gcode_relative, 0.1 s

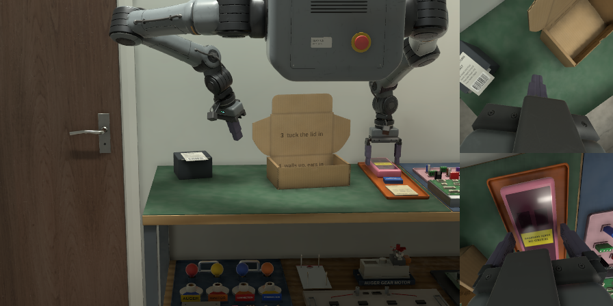R 602 -300 41, 0 0 -100, 2 -100 0, 94. L 434 225 174, 30 -29 -91, -71 -71 0, 0. Base. Camera -1670 285 610, 97 -2 -23, -2 -100 0

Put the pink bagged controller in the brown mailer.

T1 G91 G1 X-0.4 Y1.0 Z-5.3
T2 G91 G1 X0.0 Y0.0 Z0.0 A0.0 B0.0 C0.0 S0.1
